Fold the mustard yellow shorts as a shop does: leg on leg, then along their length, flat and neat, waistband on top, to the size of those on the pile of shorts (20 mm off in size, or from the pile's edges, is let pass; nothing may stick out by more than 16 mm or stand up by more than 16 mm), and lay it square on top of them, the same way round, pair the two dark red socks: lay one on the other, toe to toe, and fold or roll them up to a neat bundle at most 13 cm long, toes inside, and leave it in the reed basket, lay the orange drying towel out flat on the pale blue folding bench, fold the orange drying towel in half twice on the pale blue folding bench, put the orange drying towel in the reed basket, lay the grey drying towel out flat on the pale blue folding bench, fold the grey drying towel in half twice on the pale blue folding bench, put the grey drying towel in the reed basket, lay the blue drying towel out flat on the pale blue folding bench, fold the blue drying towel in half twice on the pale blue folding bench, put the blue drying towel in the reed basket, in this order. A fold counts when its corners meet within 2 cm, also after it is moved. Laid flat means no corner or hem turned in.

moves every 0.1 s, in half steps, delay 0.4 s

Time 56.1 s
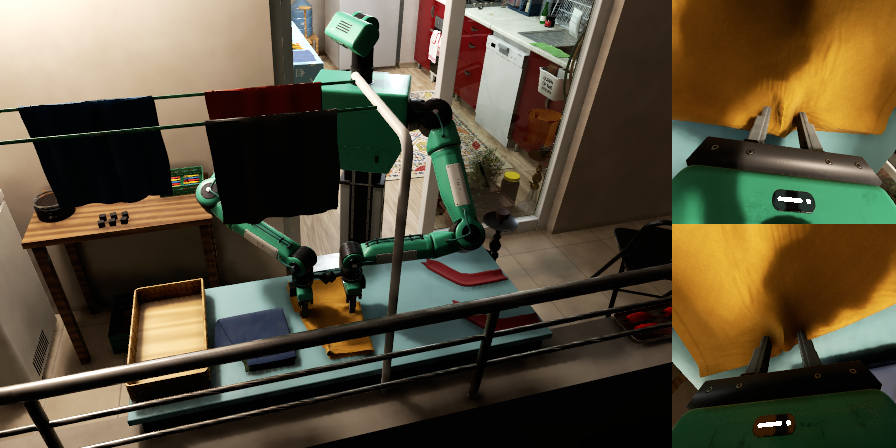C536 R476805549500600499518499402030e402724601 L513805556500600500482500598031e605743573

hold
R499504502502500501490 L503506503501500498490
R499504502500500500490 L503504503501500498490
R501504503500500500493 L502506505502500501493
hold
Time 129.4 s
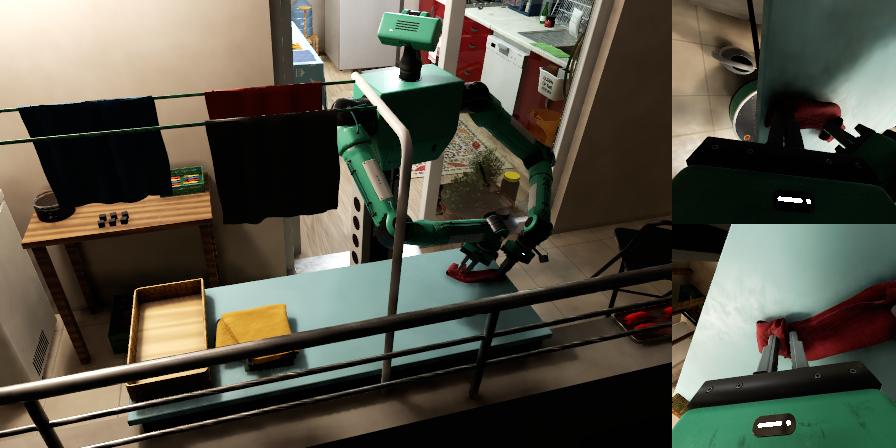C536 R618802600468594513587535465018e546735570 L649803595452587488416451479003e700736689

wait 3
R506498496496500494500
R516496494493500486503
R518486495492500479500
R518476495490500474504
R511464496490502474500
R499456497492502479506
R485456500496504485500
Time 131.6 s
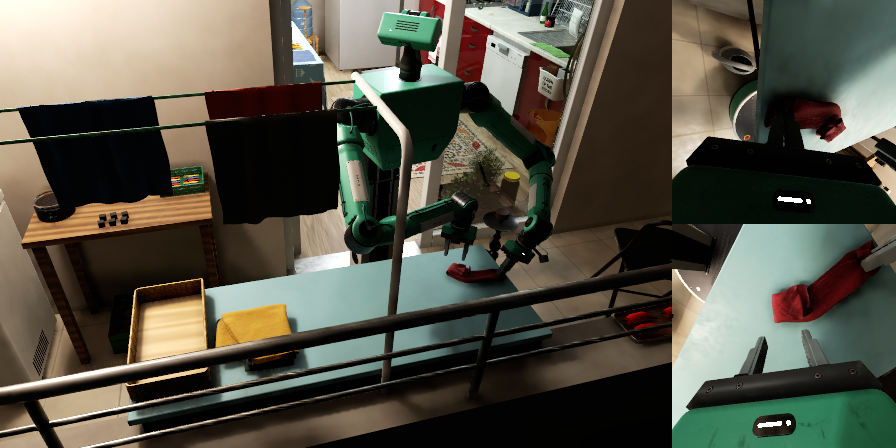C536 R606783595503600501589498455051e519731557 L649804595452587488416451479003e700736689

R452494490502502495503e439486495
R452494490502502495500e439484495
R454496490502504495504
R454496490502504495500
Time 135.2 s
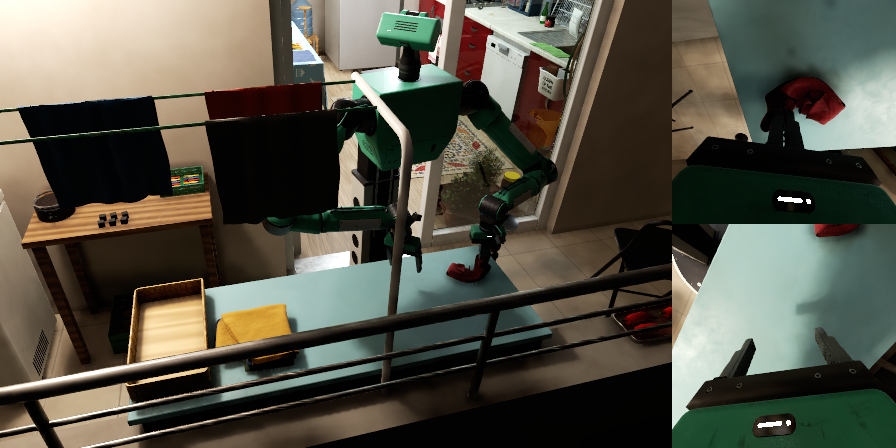C536 R562780576520598505584485448089e459715561 L632788598501600500400501504003e694739666

L501500503
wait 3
L495498502499502497500
L488496503499506493500
L479496504499508488500
L474496504498508484500
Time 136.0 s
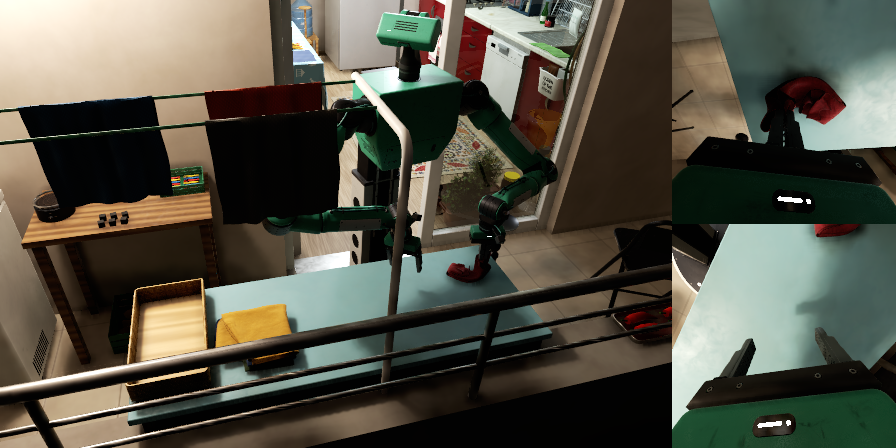C536 R562780577520598505584486448089e459715561 L632788598502600500400502504003e694739666

L472496505497508483500
L473498506498508484500
L474500504497510481500
L476504505497510481500e476504461
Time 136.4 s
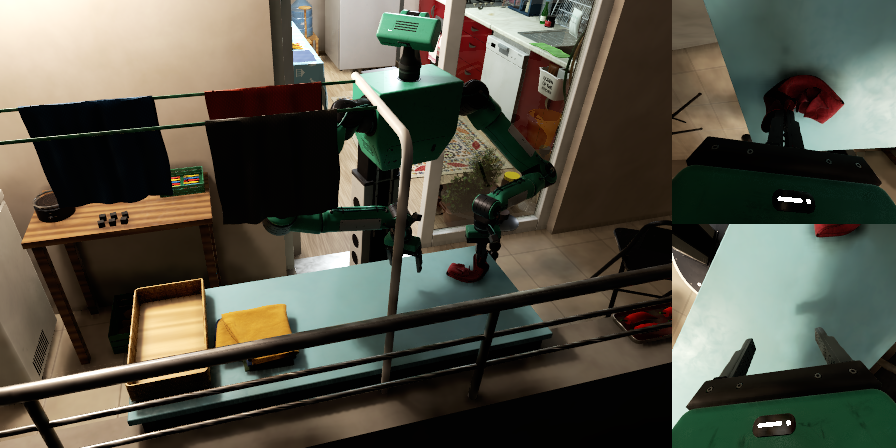C536 R562780577520598505584486448089e459715561 L628788599508600499401508508003e693740663

L476508505497510481500e476506465
L479512504497510481500
L479512504496510481500
L481514504496510481500
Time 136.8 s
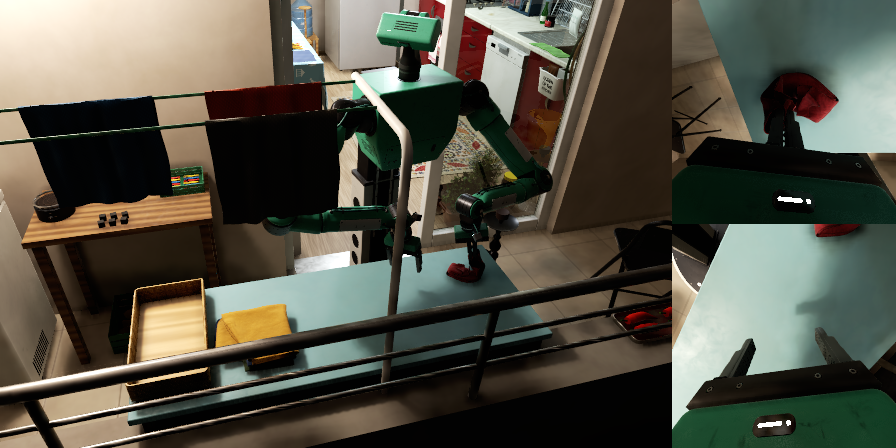C536 R562780577520598505584486448089e459715561 L623788599521598496403522515003e687742656

L482518505495508482500
L483520503495508482500
L485520504495510482500
L488520503496510485500
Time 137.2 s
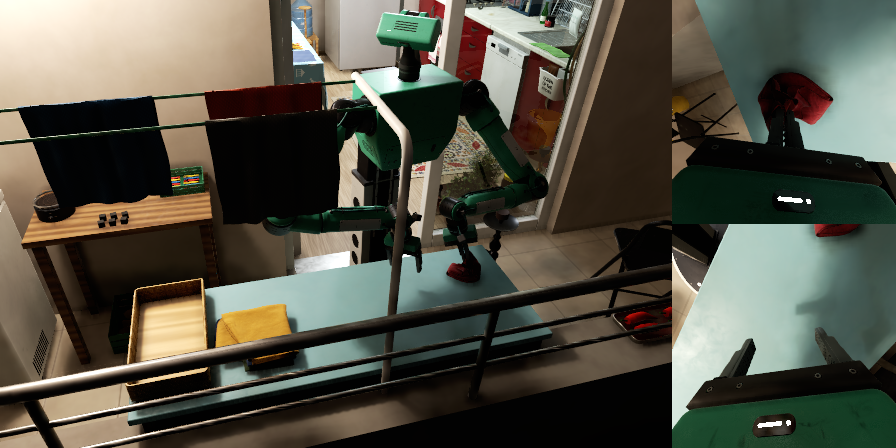C536 R562780577520598505584486448089e459715561 L618791600535593492409536521003e681744650

L492516503497506488500
L497510503499504493500
L499504502499502497500
hold
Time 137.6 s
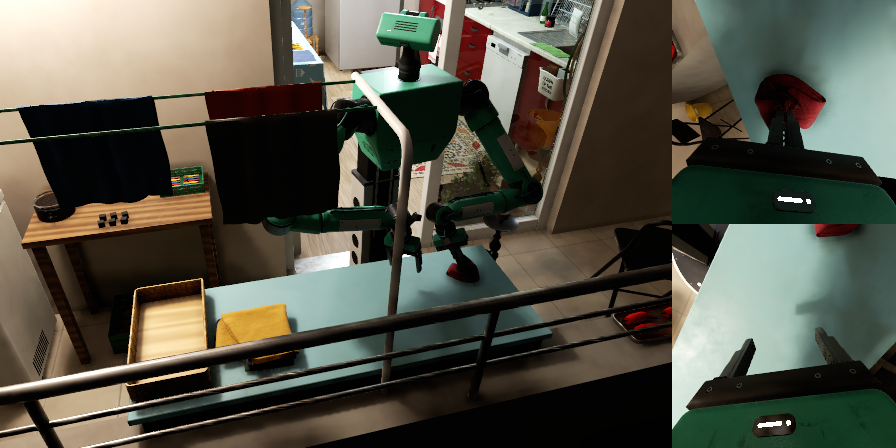C536 R562780577520598505584486448089e459715561 L614795600546587485416549525003e675747645

L499500502
hold
hold
L501498503
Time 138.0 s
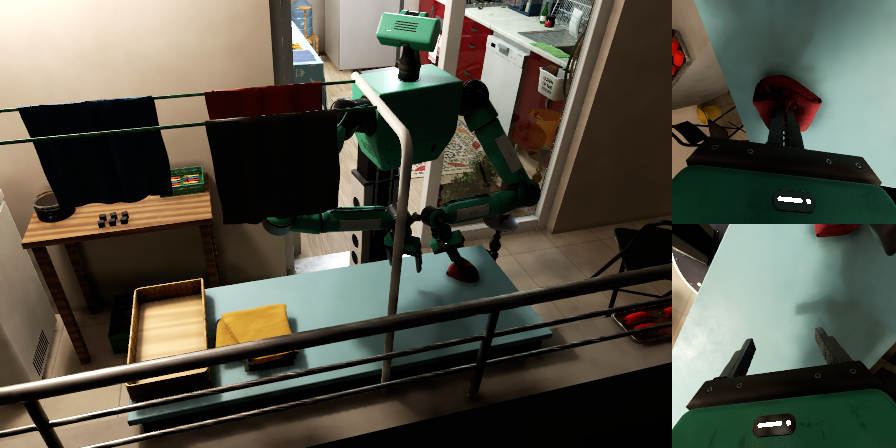C536 R562780577520598505584486448089e459715561 L613797600550585483419553527003e672747644

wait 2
L495500502
L488502501
L487504501e489498486
L489502500e492496483
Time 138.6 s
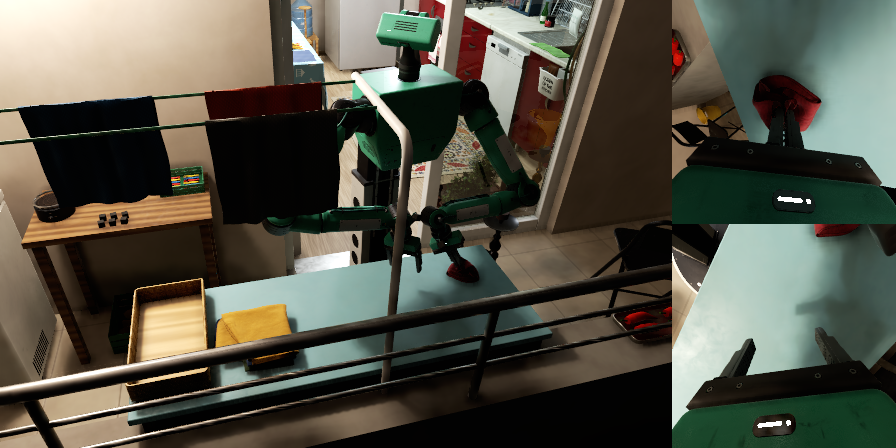C536 R562780577520598505584486448089e459715561 L613797600550585483419553527003e672748644

L493500501e494498489
Le497498497
hold
hold
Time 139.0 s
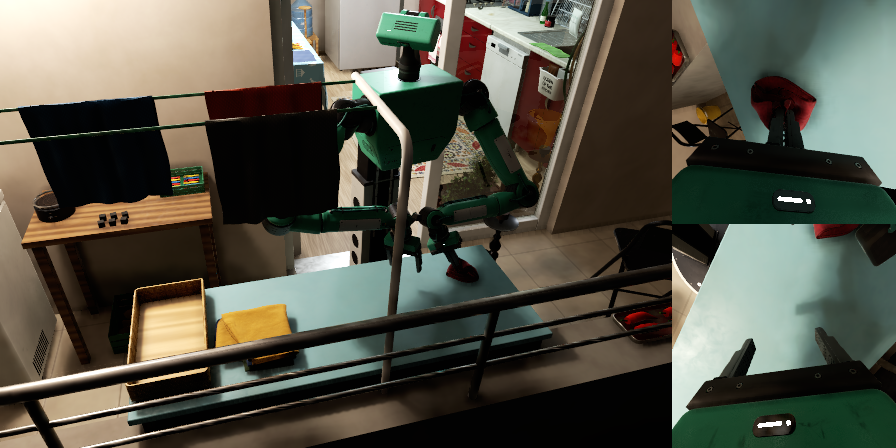C536 R562780577520598505584486448089e459715561 L611798600550585483419553526003e671748642

hold
L502500501500500500513
hold
hold
L499498502
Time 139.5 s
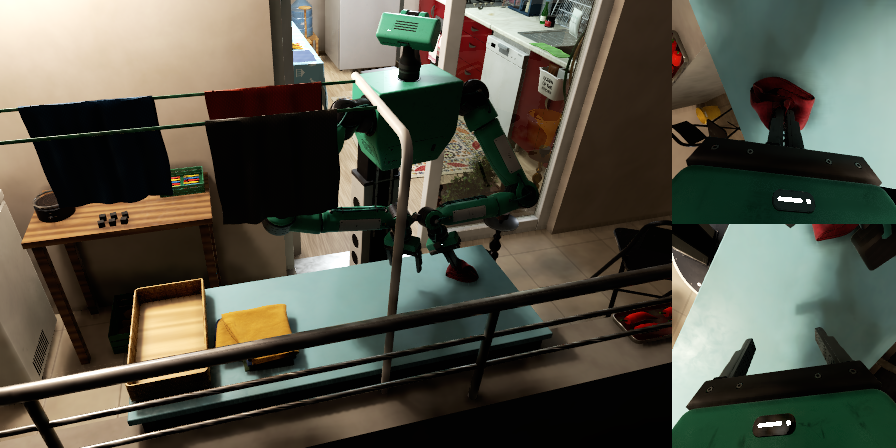C536 R562780577520598505584486448089e459715561 L610798600550585483419553527003e670747641

hold
hold
hold
hold
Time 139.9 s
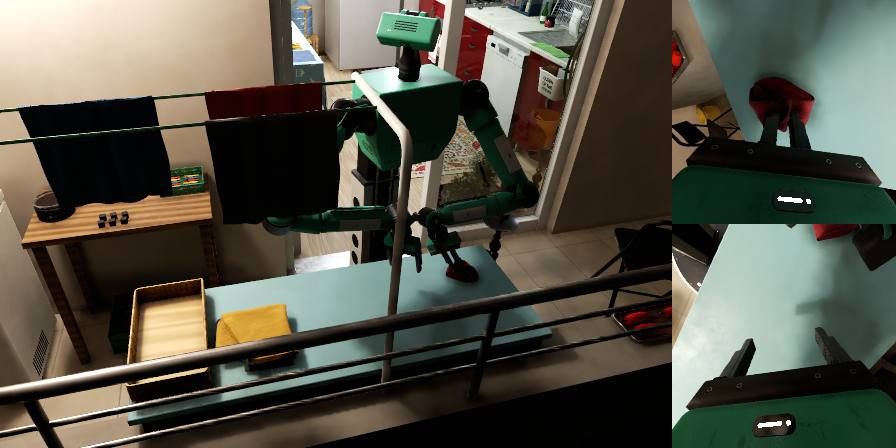C536 R562780577520598505584486448089e459715561 L610798600550585483419553527016e670747641

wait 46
L491498505502500505500
L481496509504500515503
L474494510507500523500
L470490513510500526500
L471482511509500530500
L478476510509498530507
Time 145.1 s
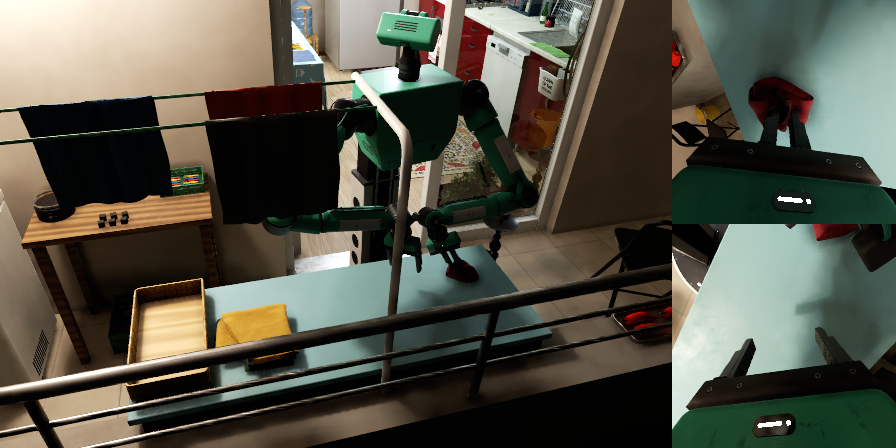C536 R562780577520598505584486448089e459715561 L609798600549586484419551527016e670748641

L492470508508494526500
L505466504505492522504
L514466504503492517500
L518466504502494514504e529484513
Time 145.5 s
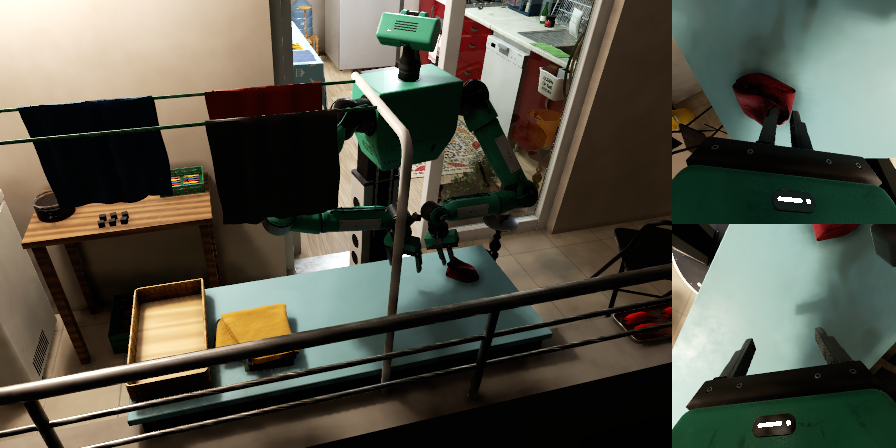C536 R562780577520598505584486448089e459715561 L603796602531595490410533530019e671749645

L520466504503494512500e538472504
L522468505503494512505e542464499
L524472506503492512500e542470510
L528474506504492515505
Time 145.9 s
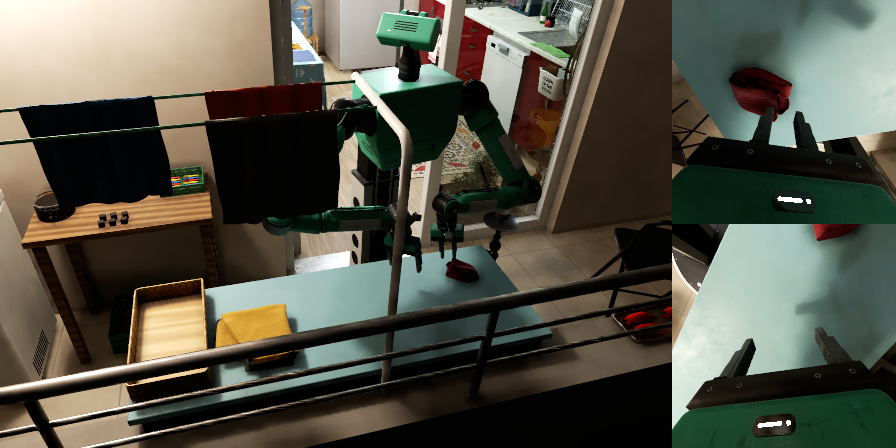C536 R562780577520598505584486448089e459715561 L603789603515599496405515526030e676748649

L532480508502494514500
L534488508500494515503
L534492508500494515500
L535494509501496513504
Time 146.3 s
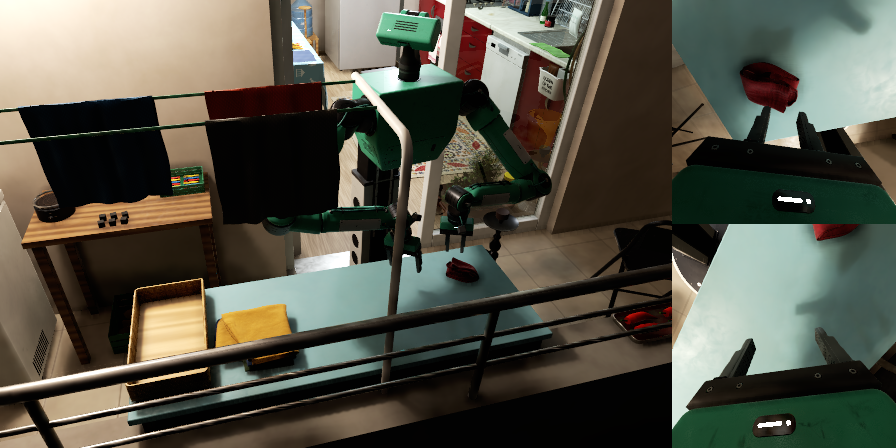C536 R562780576520598505584486448089e459715561 L608782604505600498403505522039e685742651

L537494510500496511500
L535494509500496511500
L535496509500496511500
L537496510500496511505
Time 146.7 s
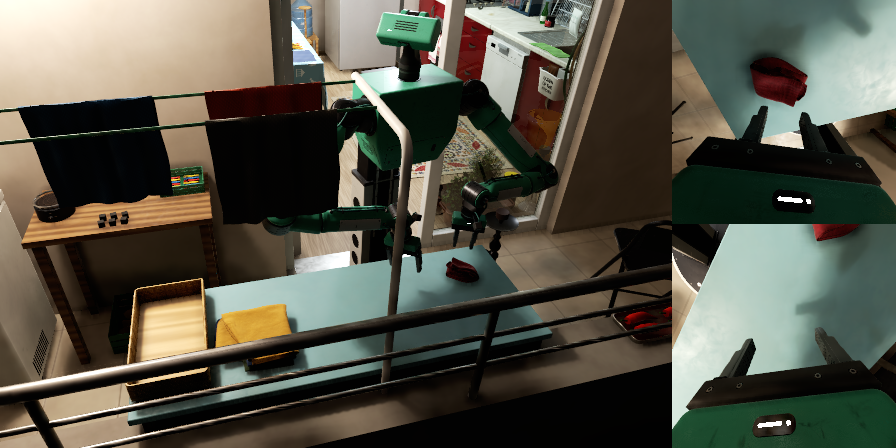C536 R562780577520598505584486448089e459715561 L615779605493600500402494517047e693738660

L537496510500498511500
L537496510500498509503
L535498509500496509500
L533498510499496508500
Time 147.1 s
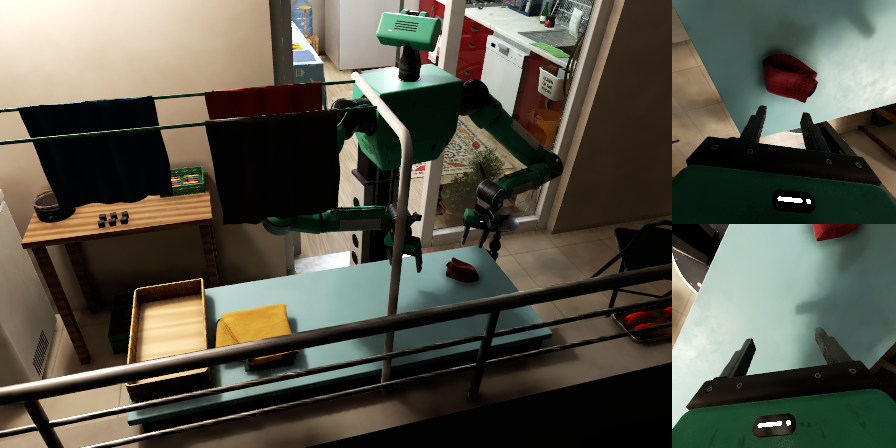C536 R562780577520598505584486448089e459715561 L623778606485599499402485514051e700733669

L525498507499498506500
L515498505
L507500503499500502500
hold
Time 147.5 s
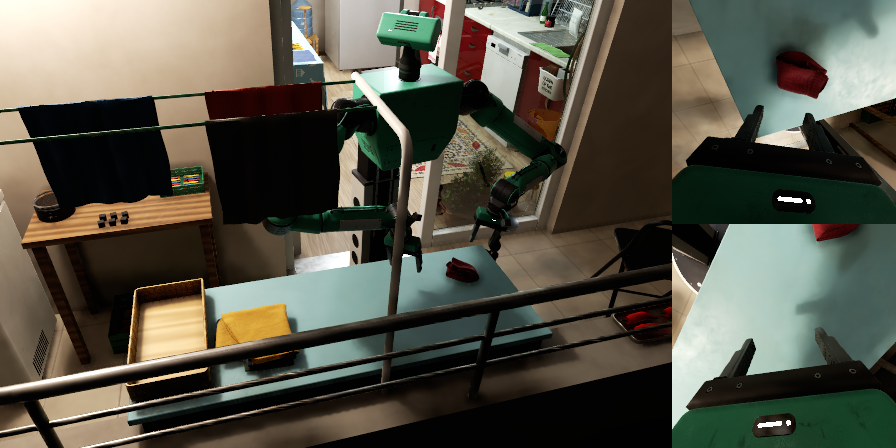C536 R562780577520598505584486448089e459715561 L631778608477597499403478512059e705728679

hold
hold
R511496505499506502500 L503496503501498498500
R522494510500514504494 L506494505
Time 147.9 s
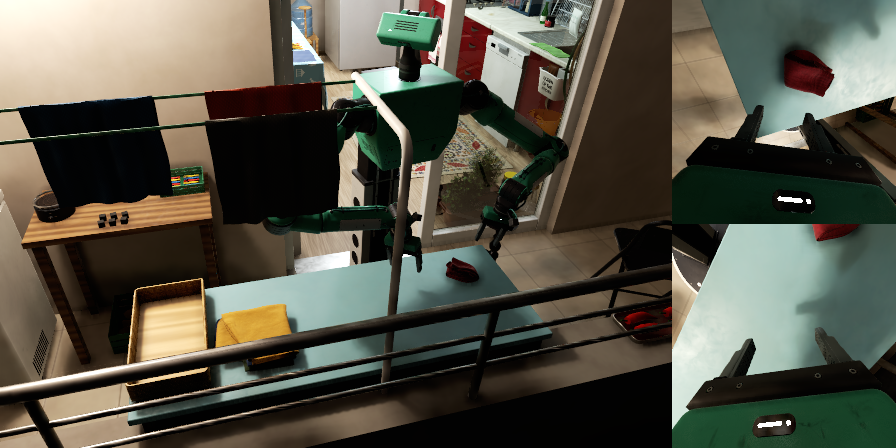C536 R562780577520598505584486448089e459715561 L635778609474597498404474511059e707725683

R533494515500522504500 L513494506500498500500
R541492516501528507496 L518492508501498498500
R543492517500528509500 L517490510501496498500
R543494517500528509496 L516490509501496498500
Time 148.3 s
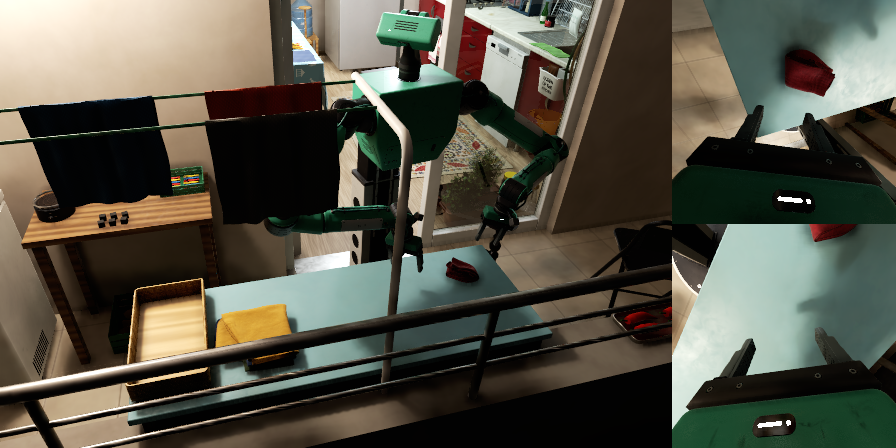C536 R564780577519598504582486445086e460716561 L636777609475597498404475510059e707725683

R542496519499530508500 L516492509
R540496518499528506496 L517492510501498498500
R539496515501528507500 L517492510501496498500
R539496515500528509495 L516492509501496498500
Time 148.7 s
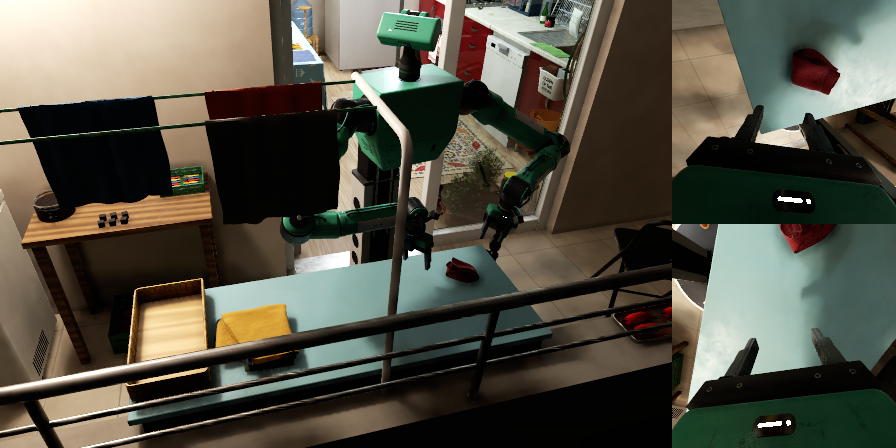C536 R573779580514599502570491429075e472722558 L640776610475597498403476508059e709722686

R538498517500530509500 L516490507501496498500
R537498516499530506496 L516490507
R536498514499528506500 L516490509501498498500
R536498514501528507497 L516492509501496498500
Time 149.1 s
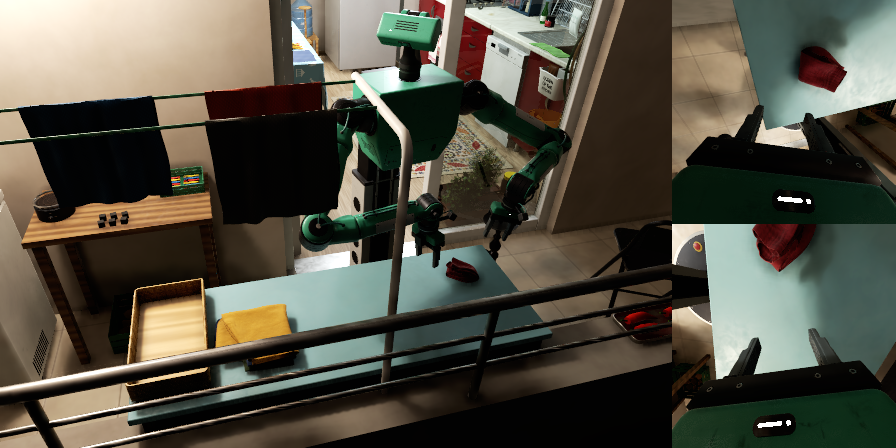C536 R582778584508600500553496415066e486728557 L644774612477597498403477506059e710720689

R538500517500528504500 L518490508501496498500
R546500520498530504500 L524488511502496496500
R552504521499530502500e562516514 L525486513502496496500
R556508523500530500496 L528486515502494496500
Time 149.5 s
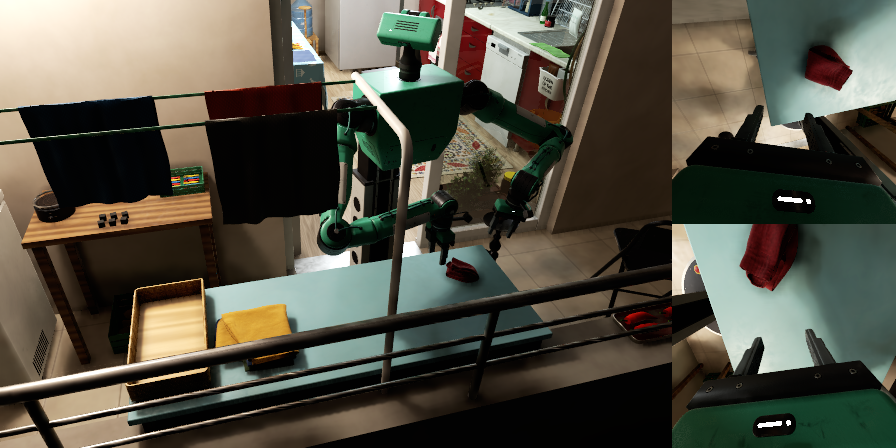C536 R591778587502600500533499406059e499733558 L648773614478598498403478503059e712716692

R554514522500530500500 L529484513502494496500
R551516523498528499500 L529484513502494496500
R549520522499528497500 L529484513501494498500
R546522520501528498497 L529486513501494498500
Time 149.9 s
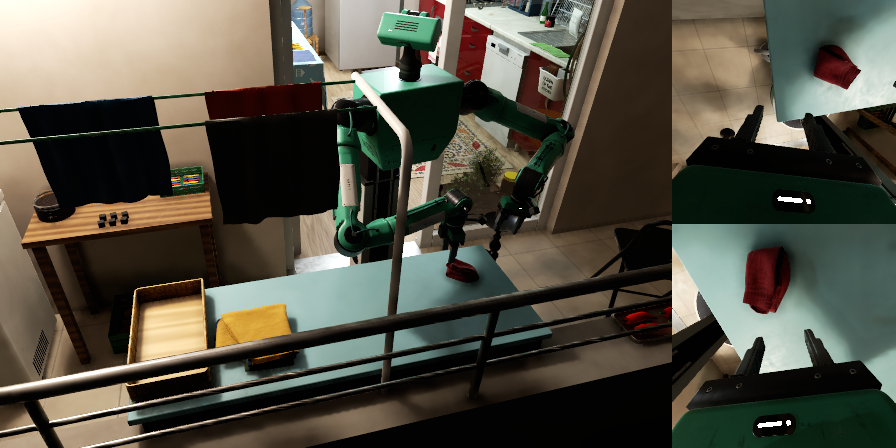C536 R602779591500600500511500401055e512737562 L654770616480598499402480500059e713713695

R533518515500522500500 L519490511
R517510510498514499500 L510492507501498498500
R505504504
R499500502
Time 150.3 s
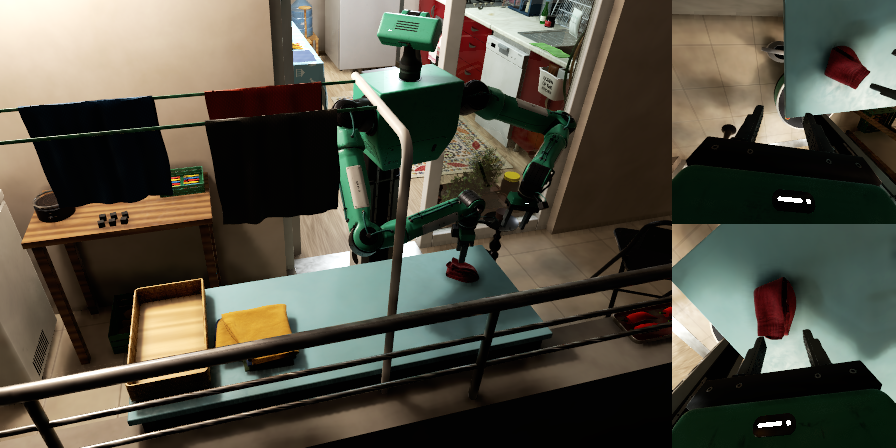C536 R614783596500600500488500401052e524742568 L661767619482598499402482495059e715707700

L497498501
hold
hold
R497504503
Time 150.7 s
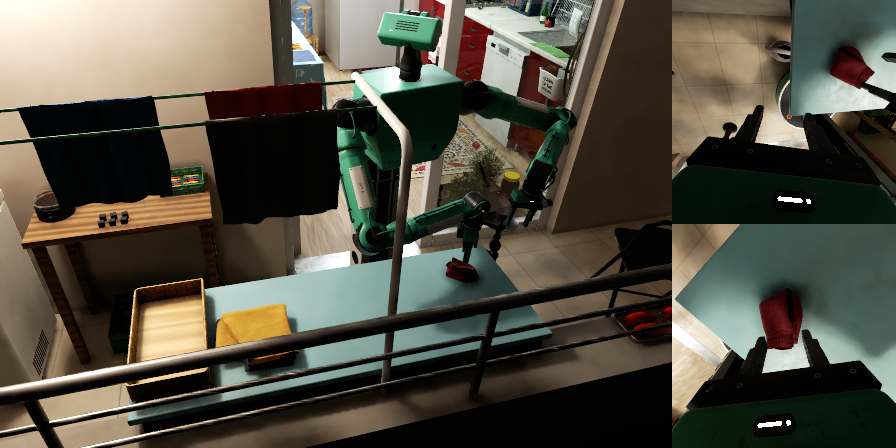C536 R617785598500600500479500402052e529744571 L663766620483598499402483493059e716704702

R496514505500500500495
R494522504
R495526506501502498492
R495528506
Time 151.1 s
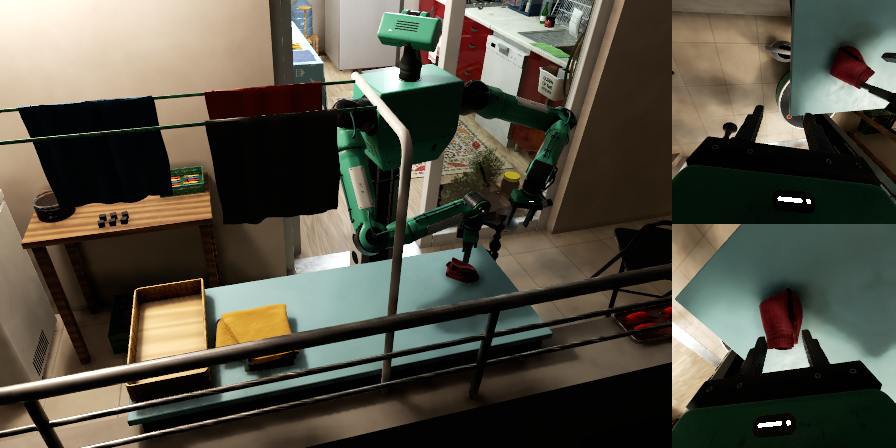C536 R618785598500600500479500402052e529744571 L663766620483598499402483493059e716704703

R496528505
R497528503
R497530503
R497530501
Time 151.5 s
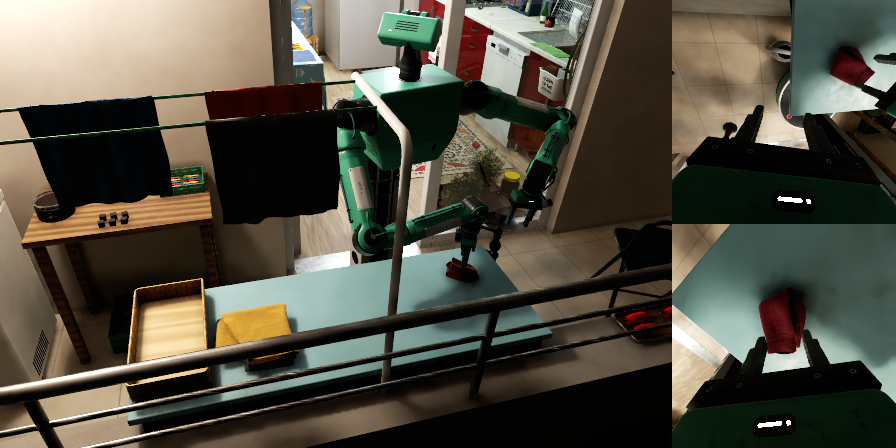C536 R617792599500600500478500402048e527747573 L663766620483598499402483493059e716704703

R497528501
R499520502
R499512502
hold
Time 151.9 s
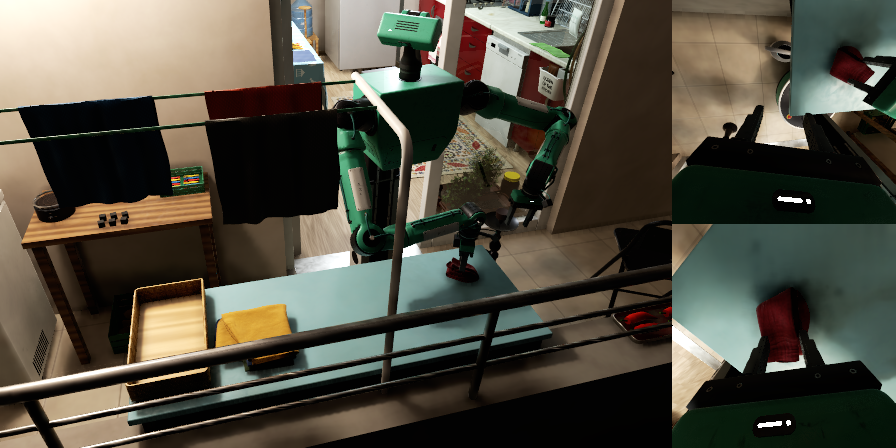C536 R617798599500600500479500402044e526748575 L663766620483598499402483493059e716704703

hold
hold
hold
R497500501
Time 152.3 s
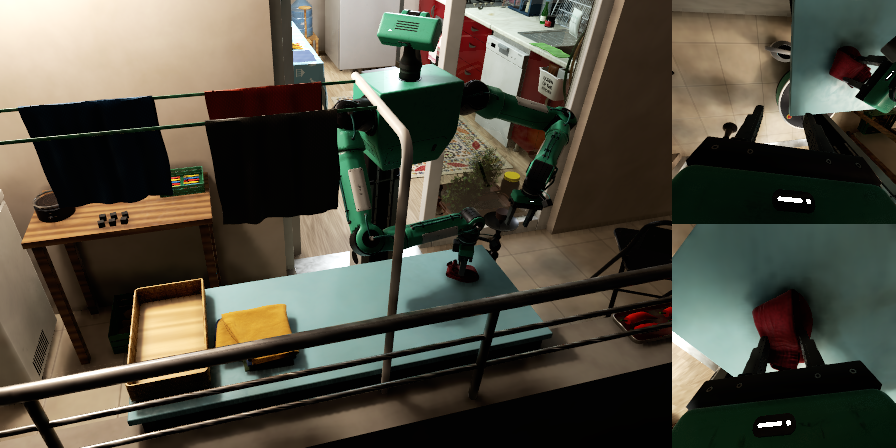C536 R617802599500600500478500402044e526749576 L663766620483598499402483493059e716704703

R497502501
R497504501
R497504501
R497504501
hold
R497502501
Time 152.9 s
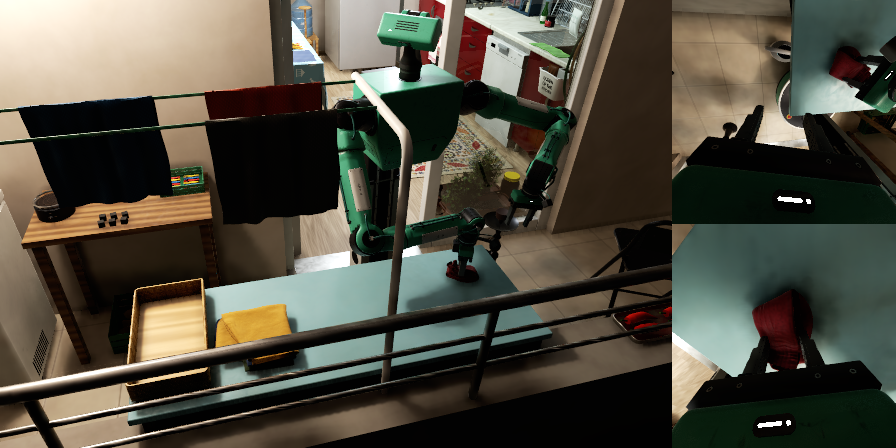C536 R617802599500600500478500402044e526749576 L663766620483598499402483493059e716704703

hold
hold
hold
R497502501
hold
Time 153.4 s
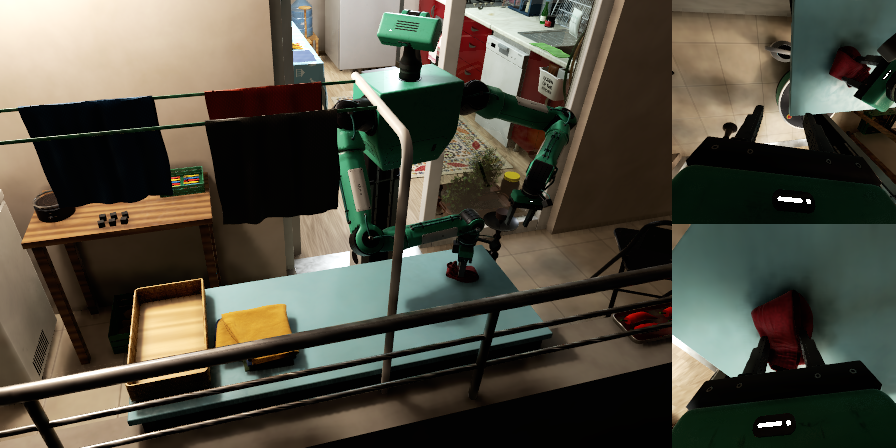C536 R617803599500600500478500402044e525750576 L663766620483598499402483493059e716704703

R497502501500500500492
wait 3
R498504499
hold
R497502501
hold
R497502501500500500490
R497504501500500500490
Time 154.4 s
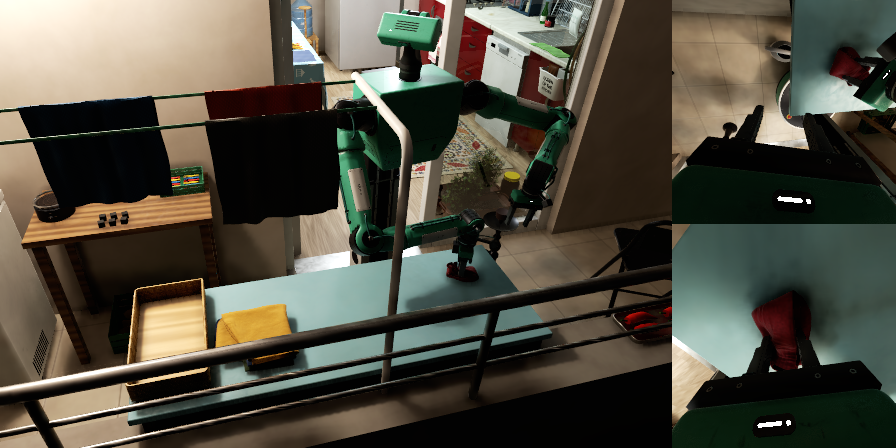C536 R617804599500600500478500402036e525750576 L663766620483598499402483493059e716704703

hold
hold
R497502501500500500490
R498502499500500500490
R498504499
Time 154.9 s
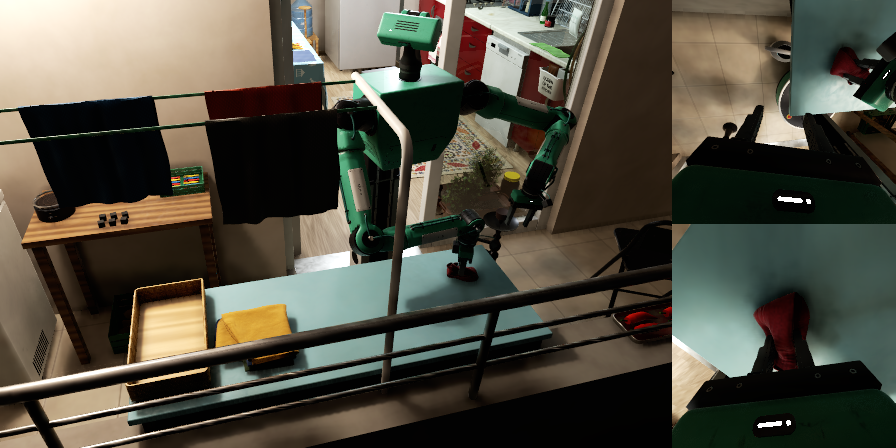C536 R617804599500600500479500402027e525750576 L663766620483598499402483493059e716704702

R496504500
R496504500500500500490
R497504501500500500490
hold
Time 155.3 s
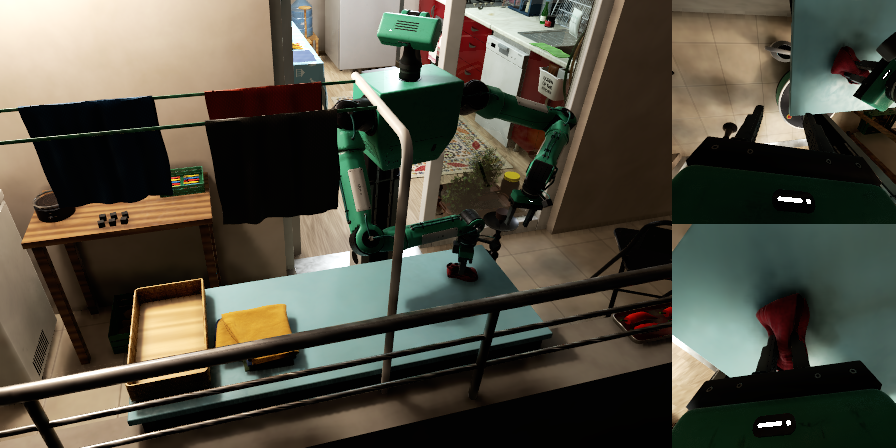C536 R617804599500600500479501402019e526750576 L663766620483598499402483493059e716704702

R496504500
R496504500500500500494
hold
R496502500499500502494
R496504500499500502494
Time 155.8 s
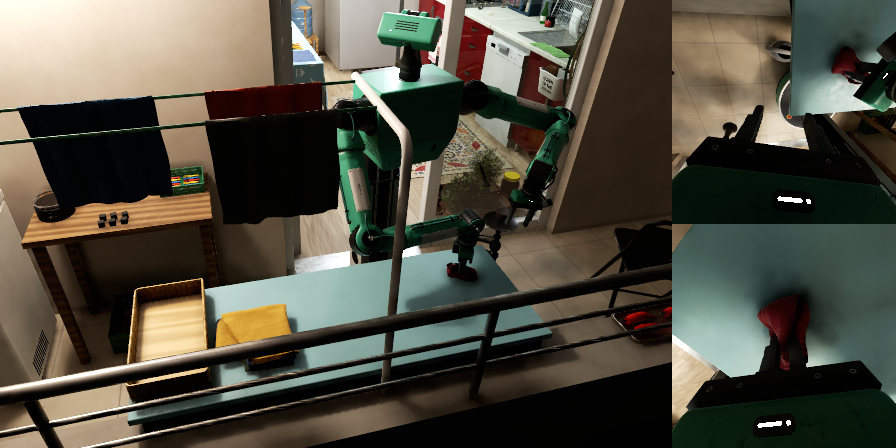C536 R617803599500600500479501402012e526750576 L663766620483598499402483493059e716704702

R498504499500500500495
hold
hold
hold
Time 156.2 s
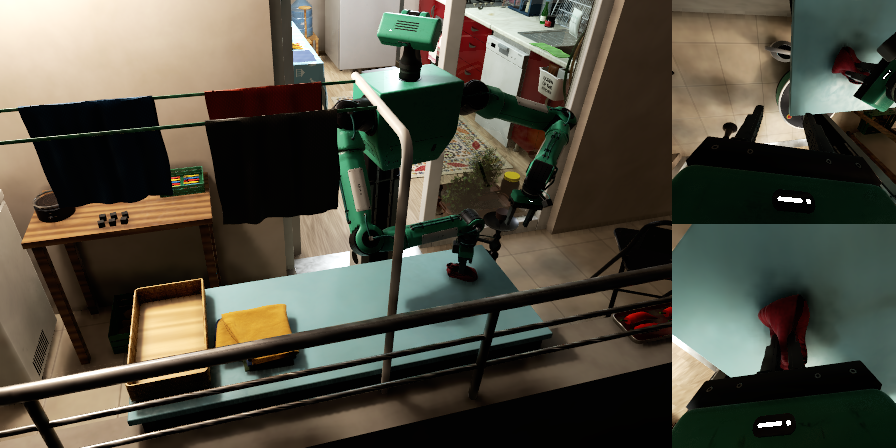C536 R617803599500600500479500402010e526750576 L663766620483598499402483493059e716704702

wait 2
R497490501
R497480501
R497470501
R497458501 L497498501
R496452498498498499500
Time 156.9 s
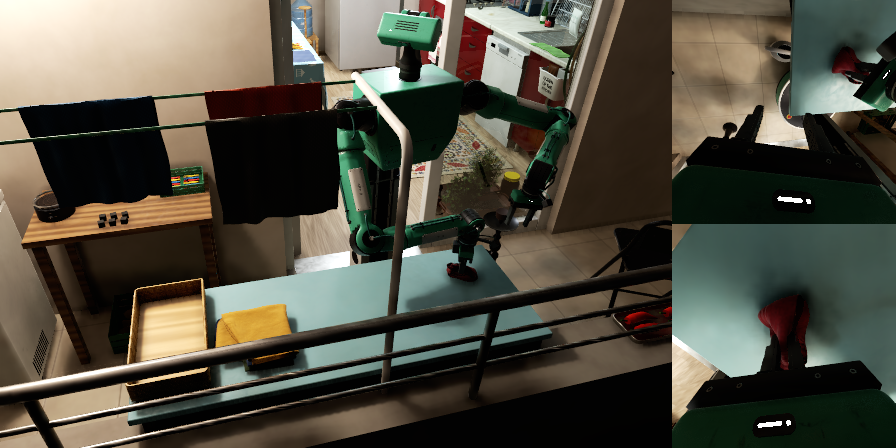C536 R617803599500600500479500402010e526750576 L663766620483598499402483493059e716704702

R495452498
R489454495500496500500
R484458491502494501500
R480460487500492500500
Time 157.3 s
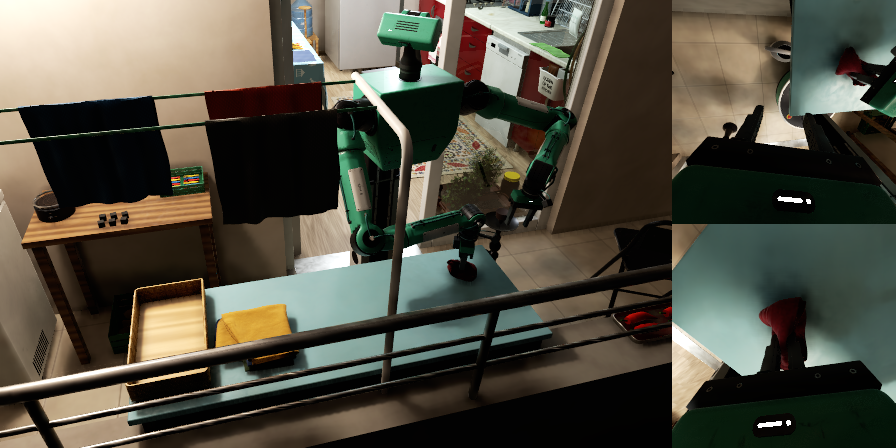C536 R617797599500600500479500402010e526748575 L663766620483598499402483493059e716704702

R475462487500494500500
R473462486500494500500
R474464484500494500500e487468466
R473466482e485452454
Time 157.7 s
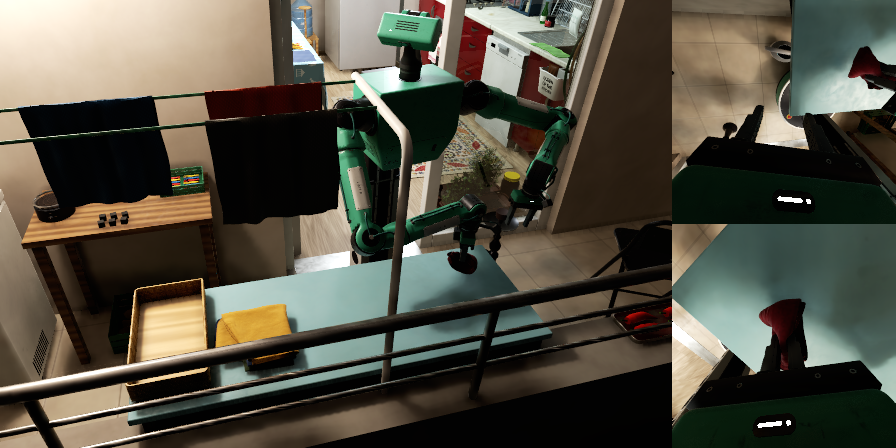C536 R615787598500600500482500402010e526746572 L663766620483598499402483493059e716704702

R475466482500496500500e487450455
R479474488e489460465
R485484494502498501500e495472478
R492492499
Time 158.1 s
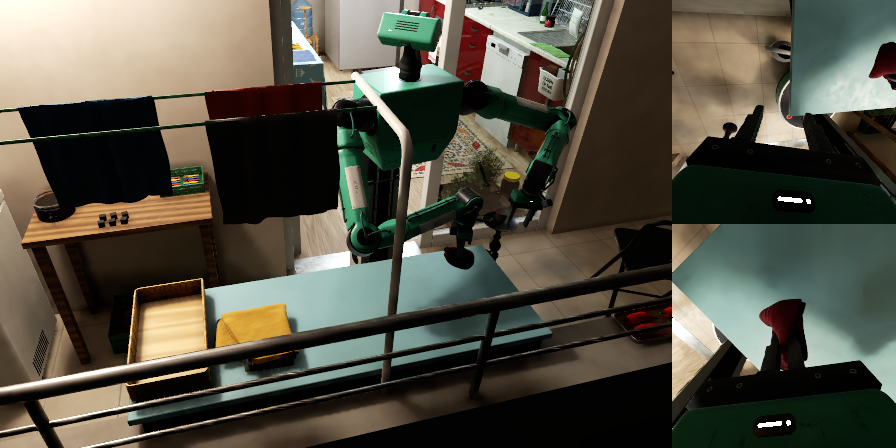C536 R610779595500600500487500401010e522741566 L663766620483598499402483493059e716704703

R497496501500498500500
R497498501
hold
hold
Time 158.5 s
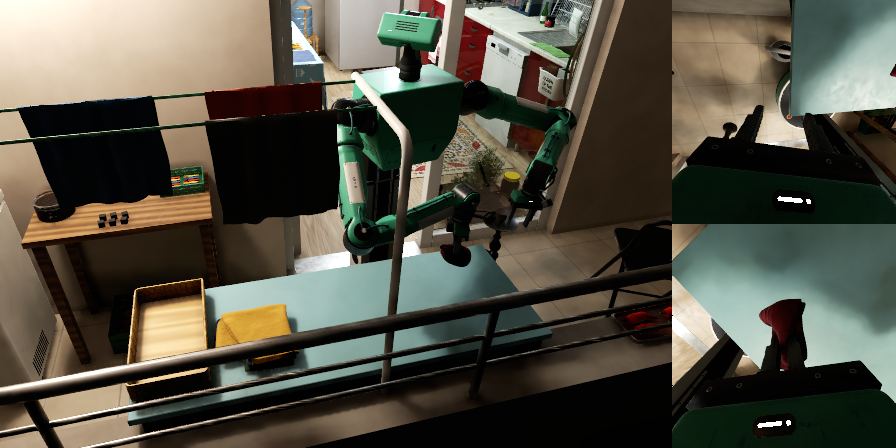C536 R606774591500600500488500401010e519733559 L663766620483598499402483493059e716704703

hold
hold
hold
hold
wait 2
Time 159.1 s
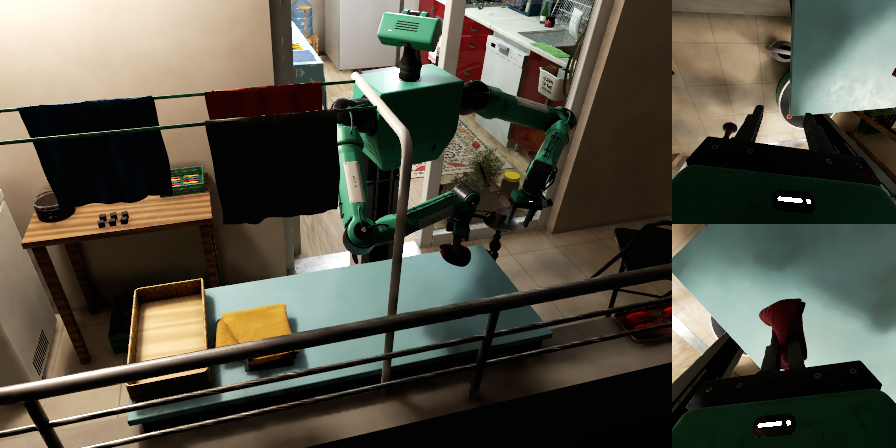C536 R606773591500600500489500401010e519732558 L663766620483598499402483493059e716704703

hold
B500499500
B500497499
R496500500 B499495499
B499494499
B499493499
B500492499
B500492498
B499491498
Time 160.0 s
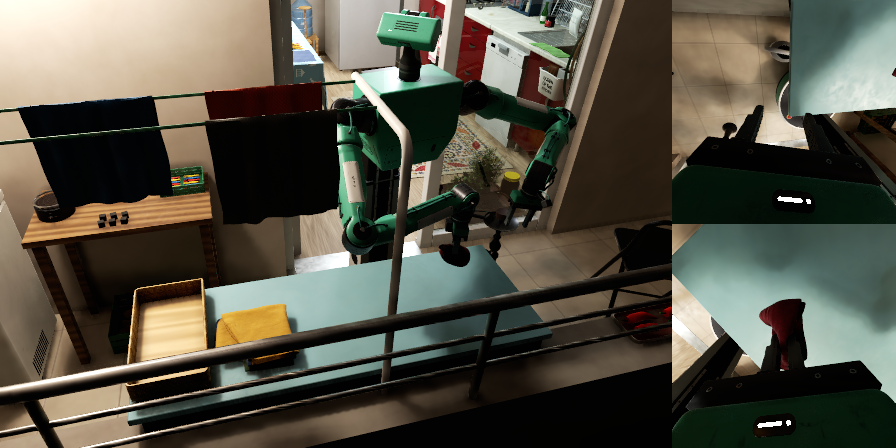C536 R605774591500600500489500401010e518732558 L662766619483598499402483493059e715704702

B499490498
B499490498
B499490498
B499490498
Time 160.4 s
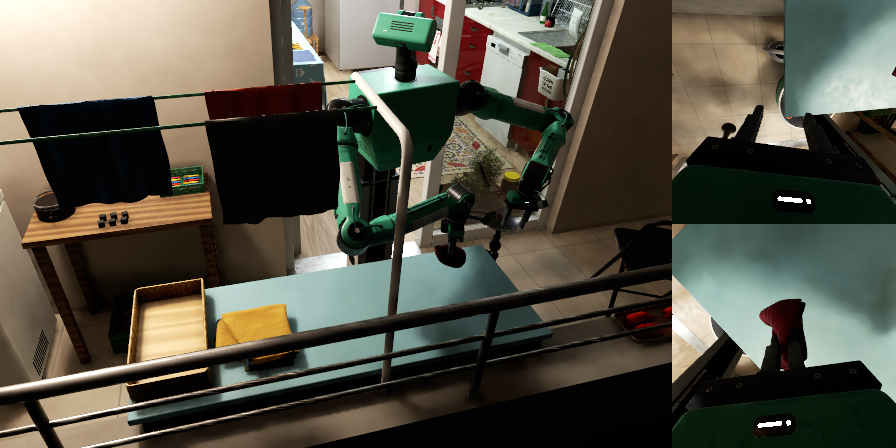C536 R601774590500600500489500401010e514732557 L659766618483598499402483494059e712704700

B499490498
B499491499
B499492499
B499493499
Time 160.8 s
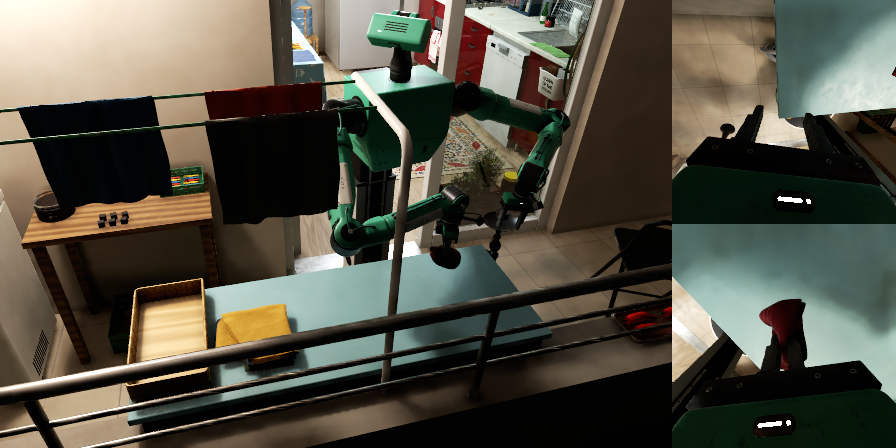C536 R596774588500600500488500401010e509732556 L654766616483599499402483494059e708704698

B499494499
B500495499
B500497499
R497498501 B500498499
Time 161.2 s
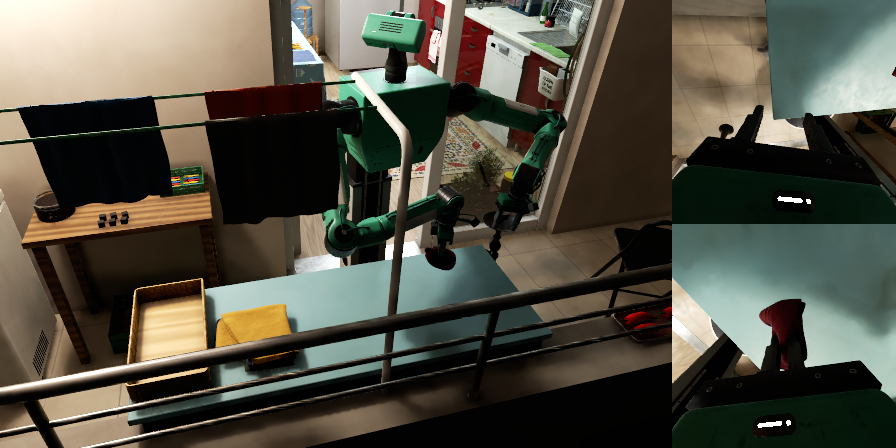C536 R591774586500600500487500401010e504732555 L650766614483598499402483495059e703704696

hold
B500499500
B500498500
B500496499
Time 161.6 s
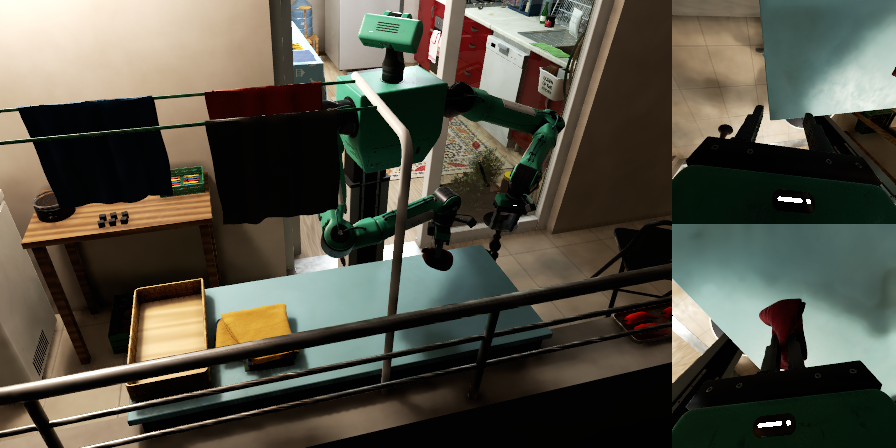C536 R589774586500600500487500401010e502732555 L648766613483599499402483495059e702704695

B499495499
B499493499
B499492499
B499491498
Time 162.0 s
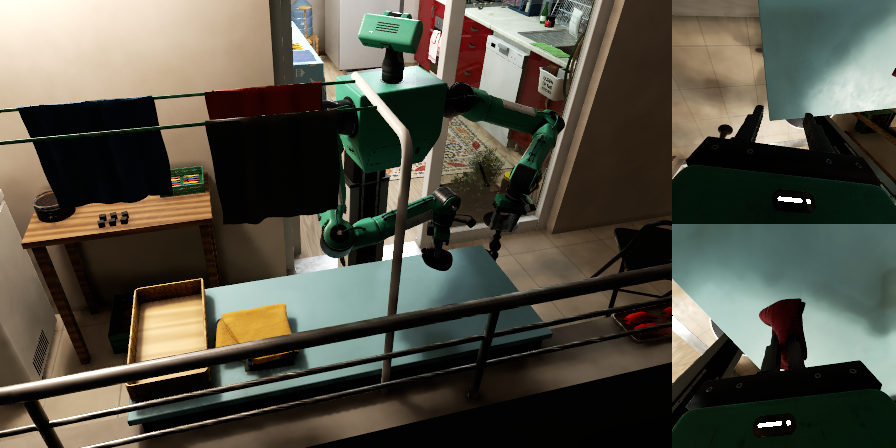C536 R589774586500600500487500401010e501732554 L647766613483598499402483495059e701704695

B499491498
B499491498
B499490498
B499490498
